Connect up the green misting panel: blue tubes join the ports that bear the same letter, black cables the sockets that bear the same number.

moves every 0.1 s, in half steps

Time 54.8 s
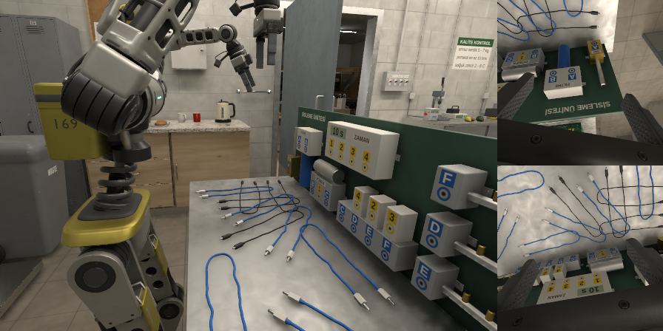C517 R510486444500600500479500598110e477447382 L505501521546588511513481597110e408459524

L561512482516534463500e498522517
L561504474517536461500e499526519
L561496470519536457500e500530521
L558486469523538455500
L552478470526538453500
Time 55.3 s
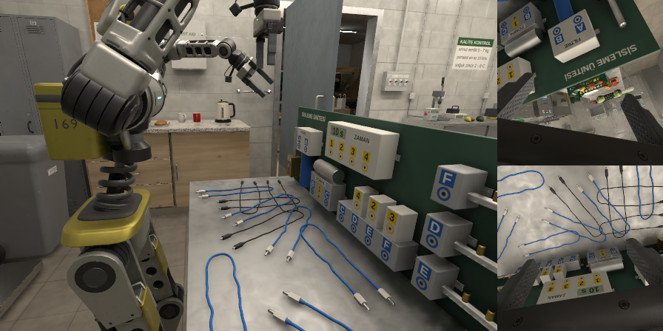C517 R510486444500600500480500598110e477447382 L521500514578563505532454583110e408466529

L544470477526534453500
L534466483525528456500
L525464488526524457500
L519464489527522459500
L514466492528522464500
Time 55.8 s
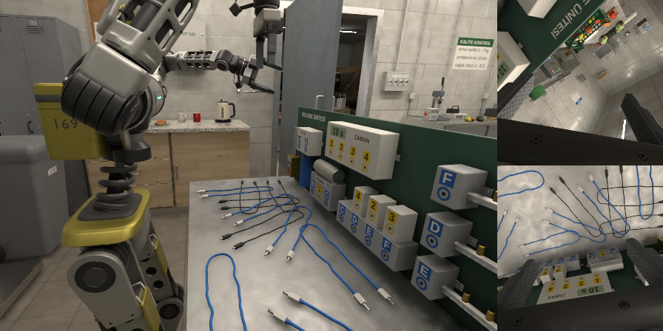C517 R510486444500600500479500598110e477447382 L528491509596528494526424560110e407476535

L510468490529522465500e500540516
L504472486530520464500e496538514
L498478480531520466500e496540514
L493484476533522470500e498540513
L490490471534524471500e500542512
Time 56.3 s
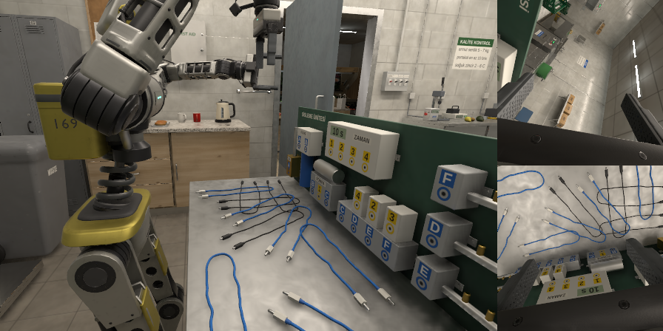C517 R510486444500600500479500598110e477447382 L528485504598503479509405530110e406486538

L487498466535524473500e499540510
L483508462536524475500e496540509
L479516459537524477500
L477524460538524478500
L478532462540524482500
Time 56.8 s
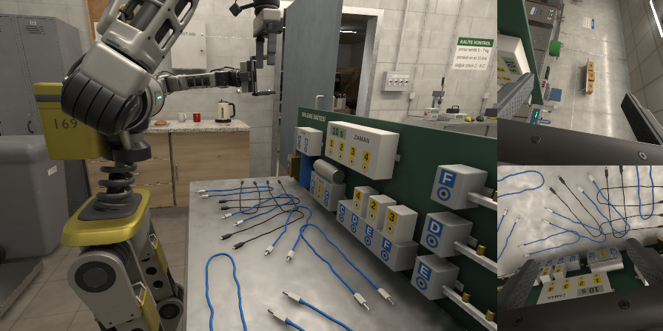C517 R510486444500600500479500598110e477447382 L523489494590494456491400496110e406498541

L478540462541522483500e500540504
Re501500502 L477548464540520486500e499546503
Re498500501 L478556469542518490500e499544503
Re497500499 L481560474543516491500e500540500
L484566479543514491500e503540498
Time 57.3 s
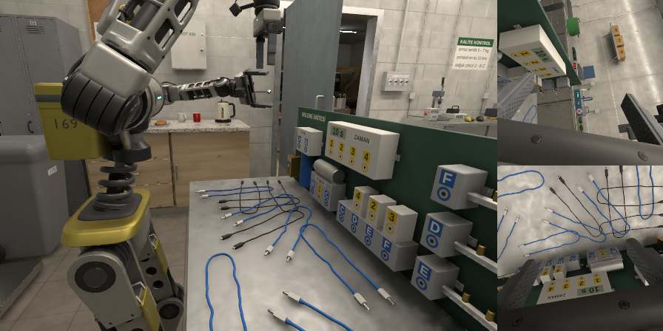C517 R510486444500600500480500598110e477447382 L518503485581505441478410462110e406508541

L484568484543514494500e499540498
L488570491544510496500e501536497
L491570496542508497500e502534496
L494568501540506498500e504532495
L498566508540504498500e500536496
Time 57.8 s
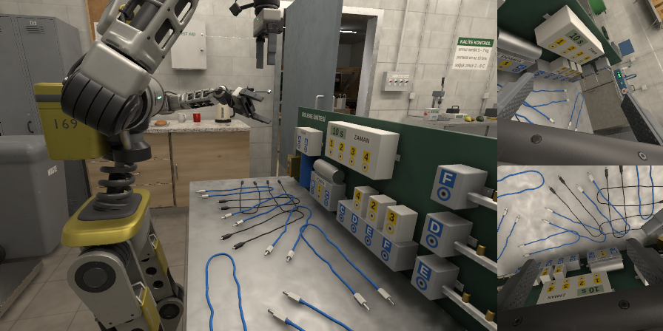C517 R510486444500600500480500598110e477447382 L515522484576526441471432433110e406518541

L501564513538500499500e501534495
L501562518537498500500e501532493
L502558520537498500500e503526494
L504552523535496501500e503526494
L506546527532494500500e503526494
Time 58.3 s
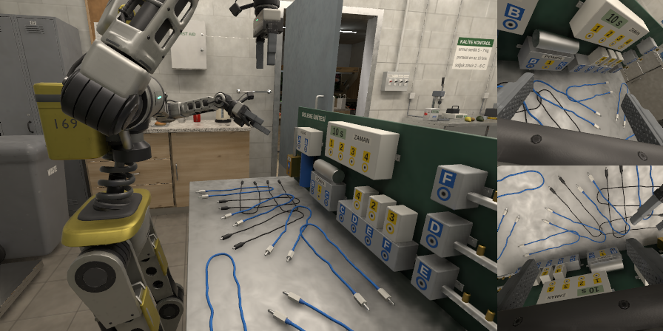C517 R510486444500600500480500598110e477447382 L516537489577544454472458414110e407527539

L507542528530494499500e502526492
L507538528528492500500e501526493
L505532529527492499500e502522492
L504528528525492500500e501518495
L506524527523490501500e503518494
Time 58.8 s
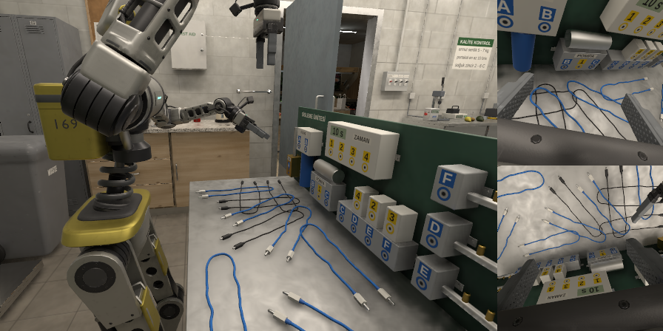C517 R510486444500600500480500598110e477447382 L517546497580553471478481404110e407533537

L506520527519490501500e503516494
L505516525516492500500e501516495
L503514521515494498500e501514495
L504510519513494499500e501512495
L503508517512494500500e501510495
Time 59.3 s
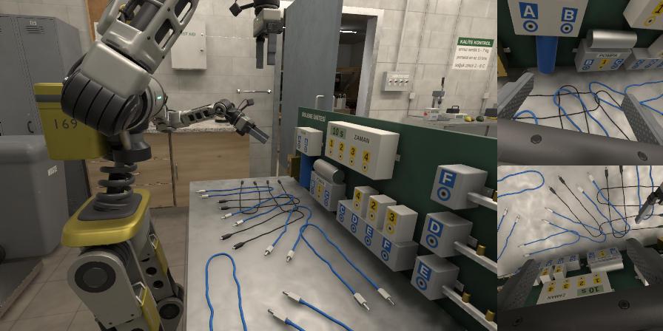C517 R510486444500600500479500598110e477447382 L519550503582556485485495401110e408537535

L502506515509494500500
L501506511506496499500
L501504506504496500500
L500502504504498500500
hold
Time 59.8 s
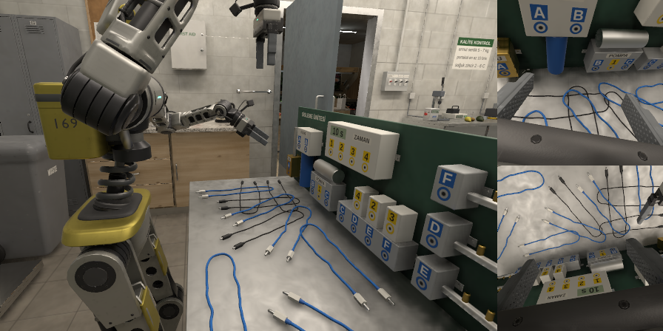C517 R510486444500600500479500598110e477447382 L519551505582556490488500401110e408539535

L500500500500500500500
L500500500
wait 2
R501504495499506503500
R503512485499514505500
R508524470499528510500
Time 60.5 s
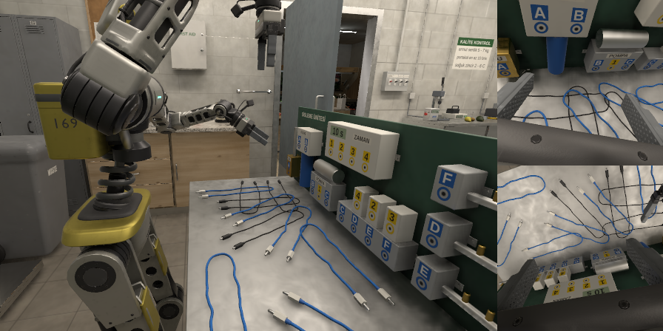C517 R511488442497600499487500599110e477447381 L519551505582556490488500401110e408538535

R512534456501540513495
R516540447500548516500e527506443
R517544442502554520500e532510436
R517548442505556520500e535516425
R517546442506558519496e531518420
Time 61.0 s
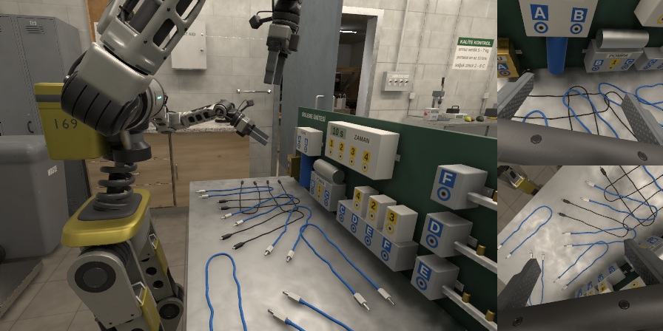C517 R515499427482598507533500594101e485449366 L519551505582556490488500401110e408538535

R518546443507558517500e529524414
R519546445509558516500e526528409
R521546444512556516500e522534405
R523546443513556515495e514540403
R523546443514558513500e507548399
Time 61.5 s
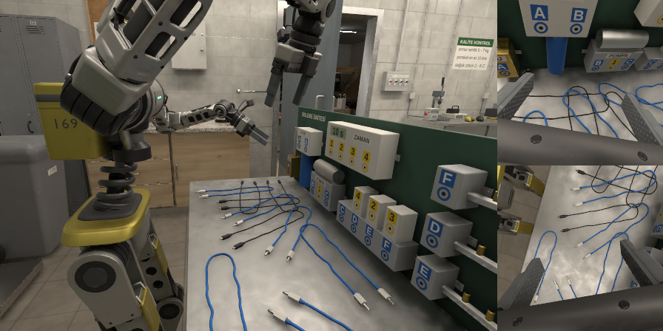C517 R521512412476593528577500564096e491457341 L519551505582556490488500401110e408538535

R524546445516558512500e498552400
R525546447517556509500e490554402
R527546446518556508496e482560404
R528544445519558505500e474566406
R529546442518558504497e466570411
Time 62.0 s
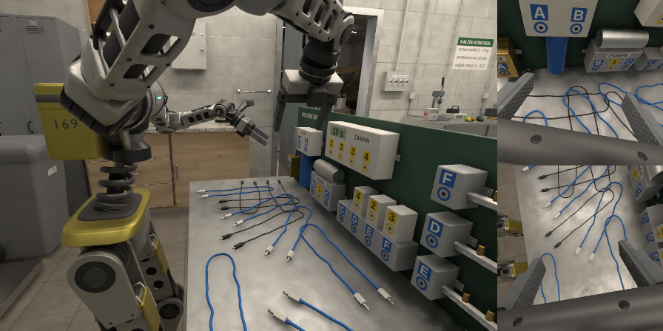C517 R528524398492585553599500515089e488473315 L519551505582556490488500401110e408539535

R529544442519558501500e460576417
R531546441521556500500e456578426
R533544440520556498500e449574435
R532544438518558495496e442570443
R532544438517558493500e440568451
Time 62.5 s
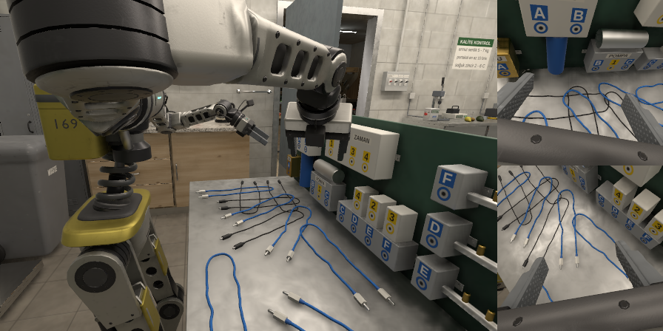C517 R536535383521575563595500468085e476492295 L519551505582556490488500401110e408539535

R533544437518558492500e441564460
R534546435516558488500e441556469
R533546433514558488496e447546475
R531542437512554489500
R528536440511550487500
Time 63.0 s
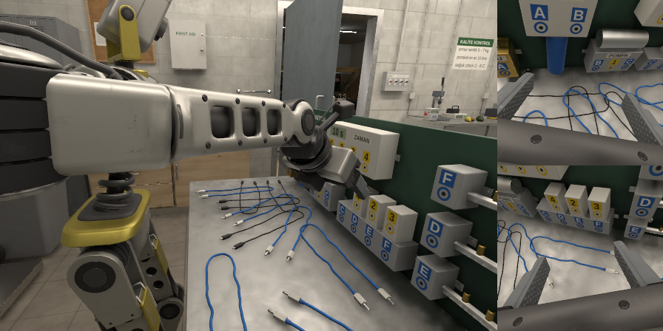C517 R545548365562561550563500422081e461506288 L519551505582556490488500401110e408539535

R520528454507538489500
R514518469505526493500
R509508483501514495500
hold
hold
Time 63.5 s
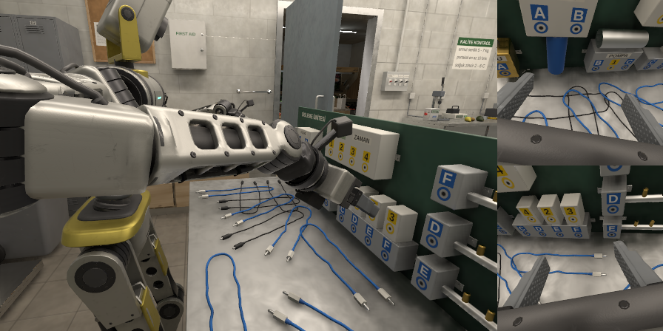C517 R548551359572556541549500413081e458509287 L519551505582556490488500401110e408539535

hold
R505508501499506503497
R511518503498516504494
R522530506499528505500
R528540509497540506495e579486529 Le500498500
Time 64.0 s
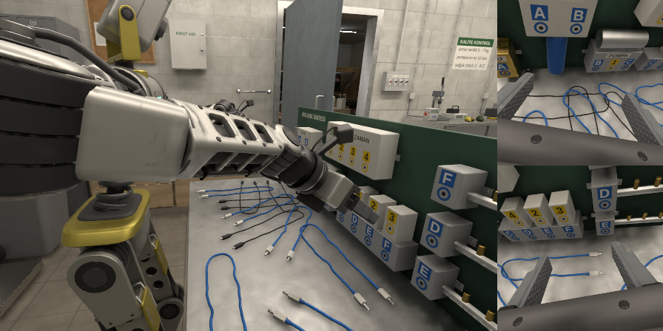C517 R551556360576559529536500407070e464506289 L519551505582556490488500401110e408539535

R534550511498548508500
R535556512500554509495
R537552513499556507500
R533556513499556507496
R533556513500556509500
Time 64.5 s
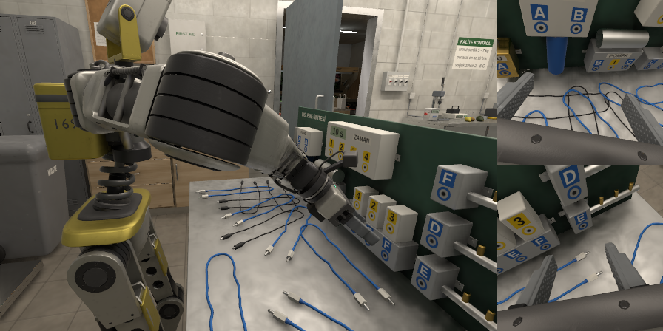C517 R561571363576564490487500401061e491507305 L519551505582556490488500401110e408538535

R531556514503554510495e578522593
R529556515503554510500e567522593
R529556514502554508495
R528558516502554508500
R526554517504554507497
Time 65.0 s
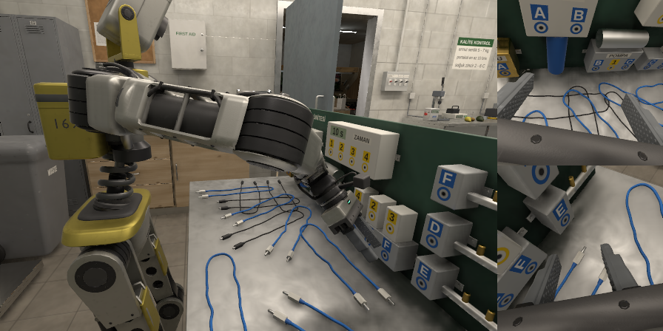C517 R568584367559570460445499417051e507515330 L519551505582556490488500401110e408538535

R523550517506550506500
R521544513507544505500
R517534509505534504500
R513522506503522501500
R506510503
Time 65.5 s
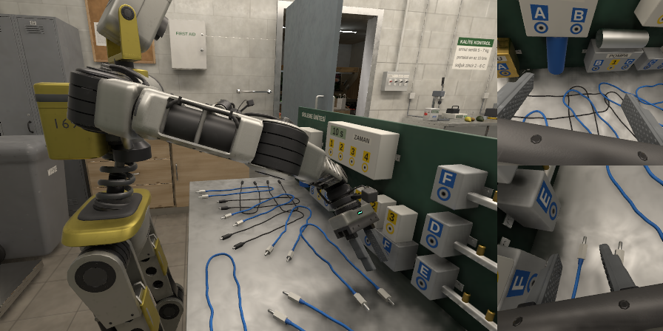C517 R573595371538574445418500442048e511524349 L519551505582556490488500401110e408538535

R503502501500502500497
R500500500500500500497
R500500500
hold
hold
hold
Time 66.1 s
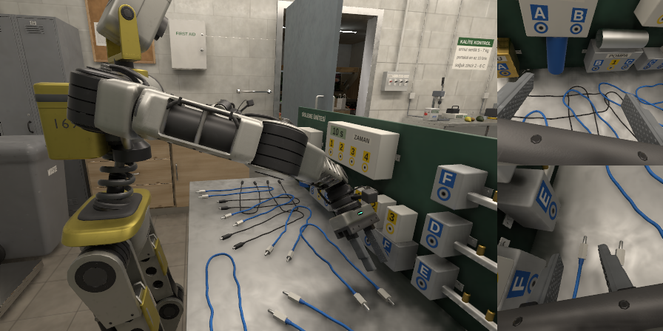C517 R573595371538574445418500443045e511525350 L519551505582556490488500401110e408538535

R504512495500498500497
R508528491500494500490
R512546484500490500500
R516556479500490500500
R514552480500492500500
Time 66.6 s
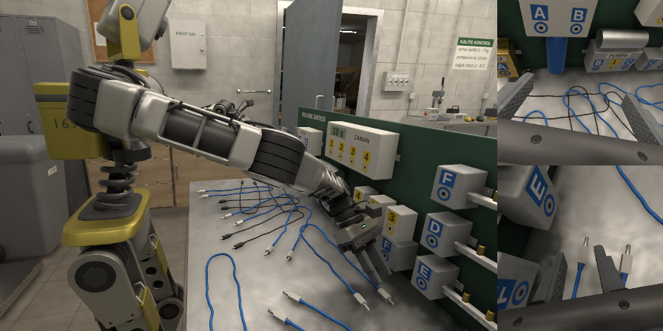C517 R576604368541574447421500438035e509529350 L519551505582556490488500401110e408538535

R509542488
R506528494
R503518498500498500500
R502508499
hold
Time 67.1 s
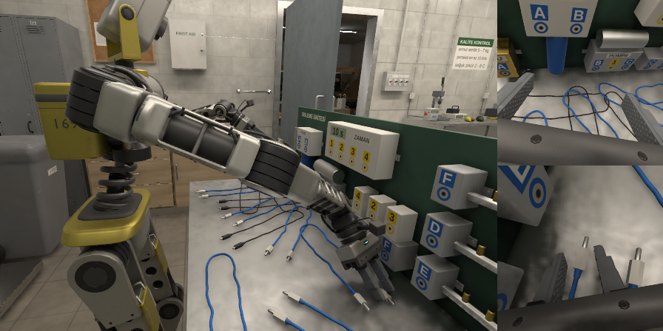C517 R577611366542574448423499436035e508533352 L519551505582556490488500401110e408538535

hold
R500500500502500499465
hold
hold
hold
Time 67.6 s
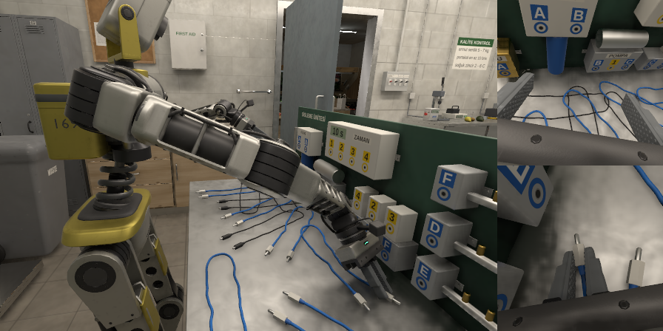C517 R577611366543575449423500436012e508533352 L519551505582556490488500401110e408538535

hold
hold
R498490501
R496480505
R491464508500498500500
R483454510498492501500
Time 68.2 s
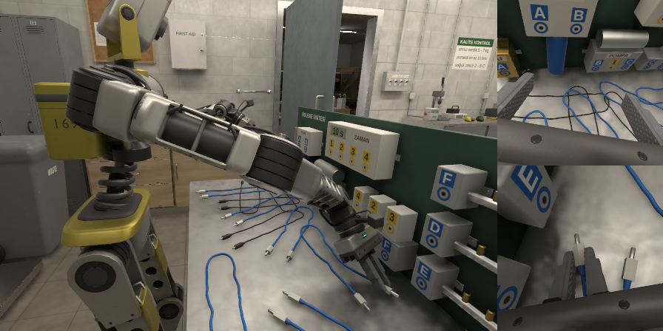C517 R576605367544575450424500435012e509531349 L519551505582556490488500401110e408538535

R469446515498480501500
R453444518500468500500e498450432
R436446520500456500500
R423452526498448501500
R425462538499444503500
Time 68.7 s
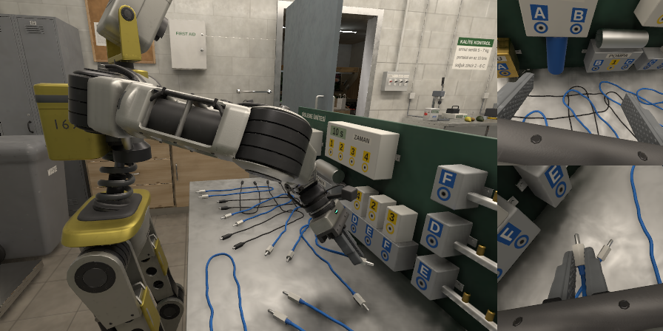C517 R560591373559574468453500412012e507519331 L519551505582556490488500401110e408539535

R436474553501442502500
R462494567500442500500
R490512575500442500500e503494505
R521526573500444500500
R544532565500450500500
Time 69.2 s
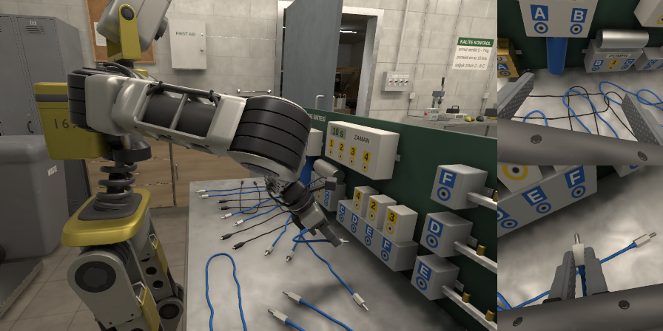C517 R556593390567574501503499400012e506516328 L519551505582556490488500401110e408538535

R555534552501460502500
R557528539501472502500
R551518524500484500500e511500528
R545510514
R533504506
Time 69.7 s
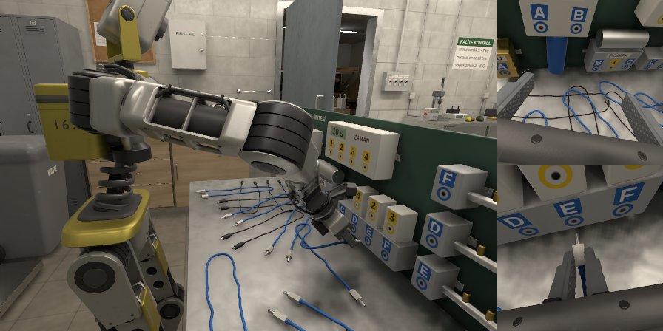C517 R569598399565575513521499402012e509518335 L519551505582556490488500401110e408539535

R518504504
R508502502
hold
R500500500
hold
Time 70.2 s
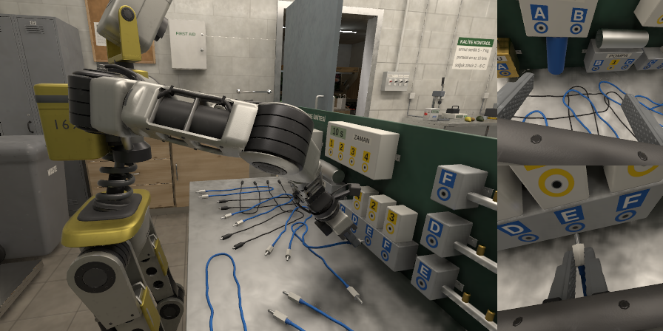C517 R571599399565575513521499402012e509518337 L519551505582556490488500401110e408539535

hold
hold
hold
hold
R506500503
R514500504502498499500
